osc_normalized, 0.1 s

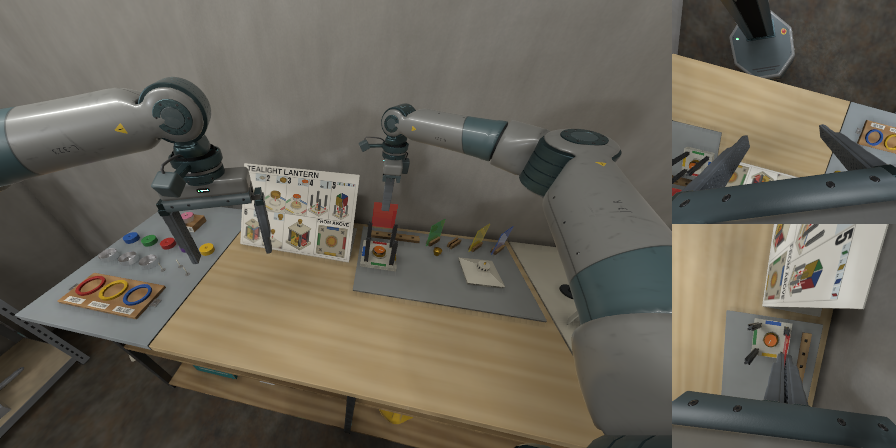R 714 -304 196, 0 0 -100, 92 -39 0, 2. L 510 116 282, 0 0 -100, 0 100 0, 128. Base. Camera 141 -19 612, 77 -16 -62, -21 -98 0

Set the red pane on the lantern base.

[-0.002, 0.003, -0.088, 0.000, 0.000, 0.000, 1.00, 0.000, 0.000, 0.000, 0.000, 0.000, 0.000, -1.00, 0.000, 0.000, 0.000]
